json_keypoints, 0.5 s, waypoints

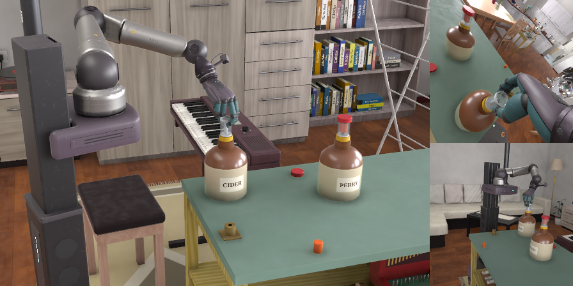R 465 -6 252, 2 -2 -100, 22 -98 2, 29, tips 17 25 124, 23 69 125, 5 68 125, -10 43 56, -22 42 51. Base. Camera -495 -1529 927, 48 79 -38, 86 -52 0
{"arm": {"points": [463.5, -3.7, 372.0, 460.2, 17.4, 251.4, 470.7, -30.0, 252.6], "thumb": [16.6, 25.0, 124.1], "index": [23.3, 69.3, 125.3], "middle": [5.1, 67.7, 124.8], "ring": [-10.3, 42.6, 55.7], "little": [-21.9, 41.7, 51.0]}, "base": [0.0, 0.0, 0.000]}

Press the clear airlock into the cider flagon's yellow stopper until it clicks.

{"arm": {"points": [462.1, -3.6, 360.0, 460.2, 10.0, 239.6, 467.5, -22.7, 240.5], "thumb": [18.6, 62.1, 109.0], "index": [20.7, 47.9, 118.3], "middle": [5.7, 50.1, 117.6], "ring": [-10.6, 42.1, 56.2], "little": [-21.5, 41.7, 51.1]}, "base": [-0.1, 0.1, 0.000]}
